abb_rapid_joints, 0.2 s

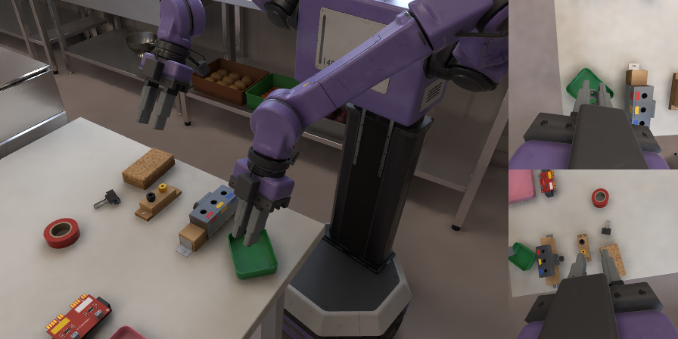R joints 147 40 37 116 -73 -51 71, 558 -175 165, 56 10 -82, 18 -98 1, 32. L joints 135 14 33 99 -54 -46 75, 580 115 74, 38 0 -93, 0 -100 0, 17. Torso joints 712. Camera 926 475 608, -56 -55 -62, -70 71 0
T_ROB_R: MoveAbsJ [146.8,39.6,37.1,116.2,-73.2,-50.9,71.1], vmax, fine, tool0;
T_ROB_R: g_MoveTo 31.7;
T_ROB_L: MoveAbsJ [134.7,13.7,33.3,99.1,-54.4,-45.9,74.6], vmax, fine, tool0;
T_ROB_L: g_MoveTo 16.5;
Set_torso [712.4];

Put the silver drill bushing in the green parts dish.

T_ROB_R: MoveAbsJ [146.9,39.6,37.0,116.3,-73.3,-50.9,71.1], vmax, fine, tool0;
T_ROB_L: MoveAbsJ [135.5,13.6,32.8,100.6,-54.7,-45.3,75.4], vmax, fine, tool0;
T_ROB_L: g_MoveTo 0.0;
